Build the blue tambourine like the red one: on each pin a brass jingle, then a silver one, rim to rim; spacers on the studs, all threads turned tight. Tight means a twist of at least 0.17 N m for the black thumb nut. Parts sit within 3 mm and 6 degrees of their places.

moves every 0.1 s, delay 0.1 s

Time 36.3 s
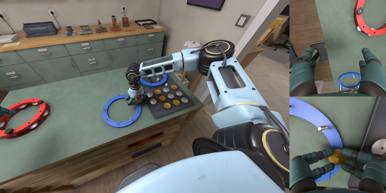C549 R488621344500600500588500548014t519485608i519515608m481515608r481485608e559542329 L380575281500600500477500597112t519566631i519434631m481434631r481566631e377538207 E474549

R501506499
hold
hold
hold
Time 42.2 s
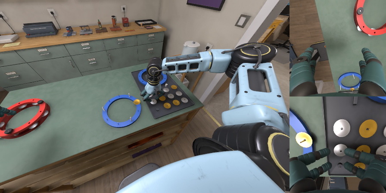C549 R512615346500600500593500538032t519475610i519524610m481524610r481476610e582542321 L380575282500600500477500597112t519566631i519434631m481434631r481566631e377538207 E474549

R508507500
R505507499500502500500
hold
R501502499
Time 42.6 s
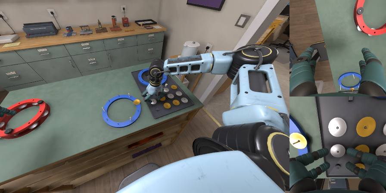C549 R513617346500600500594500535035t519475610i519526610m481526610r481474610e583542321 L380575282500600500477500597112t519566631i519434631m481434631r481566631e377538207 E474549

hold
hold
R501508499
R501516500
R501522500
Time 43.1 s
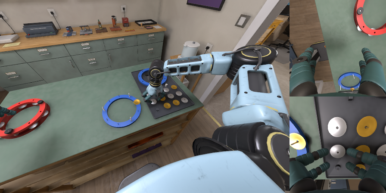C549 R513620346500600500594500535035t519475610i519526610m481526610r481474610e583543321 L380575282500600500477500597112t519566631i519434631m481434631r481566631e377538207 E474549

R501521500
R501515499
hold
hold
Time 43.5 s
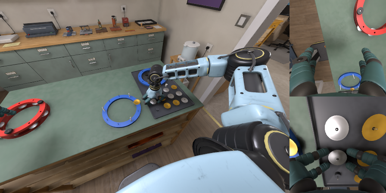C549 R513625346500600500594500535035t519475610i519526610m481526610r481474610e582545322 L380575282500600500477500597112t519566631i519434631m481434631r481566631e377538207 E474549

hold
hold
Rt500504499i500496499m500496499r500504499
hold
hold
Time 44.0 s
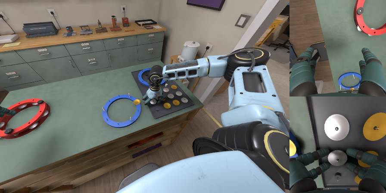C549 R513625346500600500594500535030t519477609i519524609m481524609r481476610e582545322 L380575282500600500477500597112t519566631i519434631m481434631r481566631e377538207 E474549

Rt500505500i500495500m500495500r500506500
Rt500505500i500495500m500495500r500505500
Rt500505500i500495500m500495500r500505500
Rt500500499i500495500m500500499r500506500
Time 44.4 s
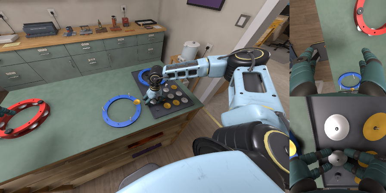C549 R513625346500600500594500535021t519482609i519519609m481520609r481481610e582545322 L380575282500600500477500597112t519566631i519434631m481434631r481566631e377538207 E474549

Rt500501499i500498498m500498498r500503498
Rt500503498i500496497m500495497r500505497
Rr500504496
hold
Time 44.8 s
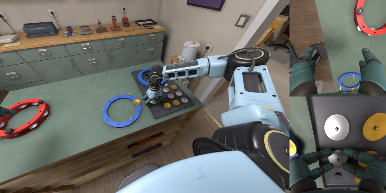C549 R513625346500600500594500535018t519483608i519518609m481518608r481483609e582545322 L380575282500600500477500597112t519566631i519434631m481434631r481566631e377538207 E474549

R501498499t500501499m500499500r500502498
R501496500t500502500i500497500m500498500r500502500
R500491500t500502500i500497500m500497500r500503500
R500486499i500497499m500497499
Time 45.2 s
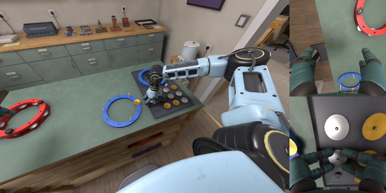C549 R513624346500600500594500535014t519485608i519515607m481515607r481485607e582545322 L380575282500600500477500597112t519566631i519434631m481434631r481566631e377538207 E474549

R500480499t500502499i500496498
R497474498500499500500t500503499m500496498r500504498
R480467498500493500500
R460465496500487500500e466481512
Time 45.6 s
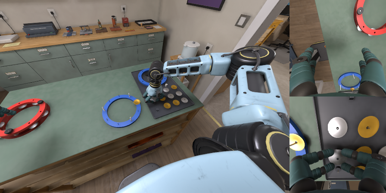C549 R513618346500600500593500536013t519485608i519515608m481515608r481485608e583544321 L380575282500600500477500597112t519566631i519434631m481434631r481566631e377538207 E474549

R439476495500483500500
R428492494500481500500
R439509494500484500500
R459518495500488501500
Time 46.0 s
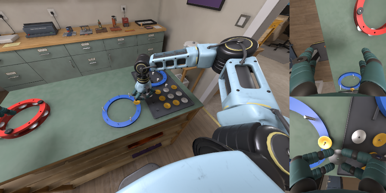C549 R495612345501600500586499551013t519486608i519515608m481515608r481485608e570539326 L380575282500600500477500597112t519566631i519434631m481434631r481566631e377538207 E474549

R480517497500493501500
hold
hold
hold
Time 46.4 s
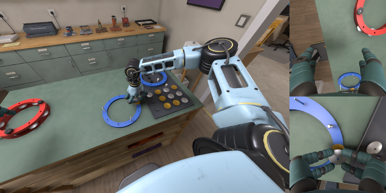C549 R488616344500600500581500558013t519486608i519515608m481515608r481485608e560541328 L380575281500600500477500597112t519566631i519434631m481434631r481566631e377538207 E474549

hold
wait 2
R502501500
R502502500
R502504500
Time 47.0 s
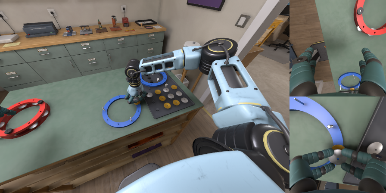C549 R488617344500600500581500558013t519486608i519515608m481515608r481485608e560541329 L380575281500600500477500597112t519566631i519434631m481434631r481566631e377538207 E474549

R501506500
R501507499
R501508499
R501508499
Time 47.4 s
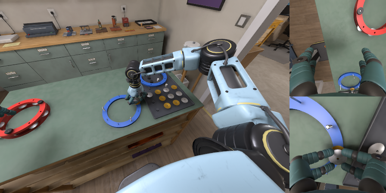C549 R488619344500600500581500558013t519486608i519515608m481515608r481485608e560542329 L380575281500600500477500597112t519566631i519434631m481434631r481566631e377538207 E474549

R501507500
R501507500
R501507500
R501507499
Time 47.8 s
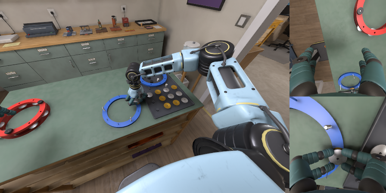C549 R488621344500600500581500558013t519486608i519515608m481515608r481485608e559543329 L380575281500600500477500597112t519566631i519434631m481434631r481566631e377538207 E474549

R501506499
hold
hold
R501500499
hold
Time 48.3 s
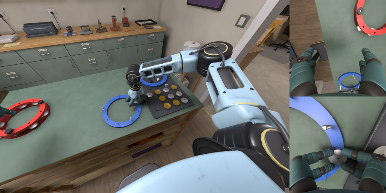C549 R488623344500600500581500558013t519486608i519515608m481515608r481485608e559544329 L380575281500600500477500597112t519566631i519434631m481434631r481566631e377538207 E474549

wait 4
R501499499i500496498
R501498500t500499500i500499499m500499499r500500499
R501496500t500493501i500506501m500506501r500494501
R501494500t500489502i500510502m500510502r500489502
R501489499t500490502i500511502m500511502r500489502
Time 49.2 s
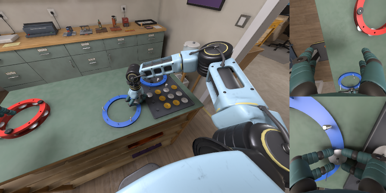C549 R488622344500600500581500558015t519484608i519516608m481516608r481484608e559543329 L380575281500600500477500597112t519566631i519434631m481434631r481566631e377538207 E474549

R501483499r500493501
R501476499i500504501m500503501
R505471500500502500500i500501500
R525472504500512500500
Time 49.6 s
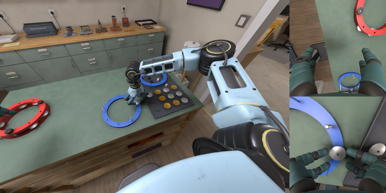C549 R488618344500600500581500558035t519474610i519526610m481526610r481475610e560542329 L380575281500600500477500597112t519566631i519434631m481434631r481566631e377538207 E474549

R549477508500525500500
R571485513500535500500
R582493514500540500500
R585503515500542500500e567510470
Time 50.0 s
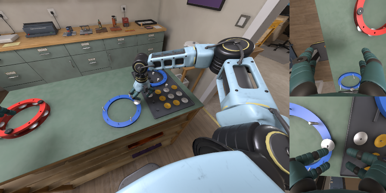C549 R499610346500600500591500541035t519474610i519526610m481526610r481474610e572540326 L380575281500600500477500597112t519566631i519434631m481434631r481566631e377538207 E474549

R581511514500541500500
R563520510499535499500
R542525506499527499500
R522521502500517499500
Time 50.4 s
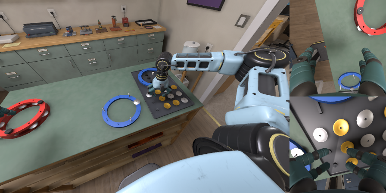C549 R525613351499600500600501495035t519474610i519526610m481526610r481474610e592545315 L380575282500600500477500597112t519566631i519434631m481434631r481566631e376538207 E474549

hold
hold
R501501499500501499500
R501500499
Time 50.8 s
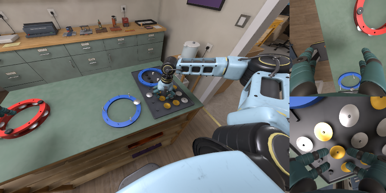C549 R528618352499600500599501484035t519474610i519526610m481526610r481474610e594546314 L380575282500600500477500597112t519566631i519434631m481434631r481566631e377538207 E474549

hold
R500501499
R500507499
R499513499
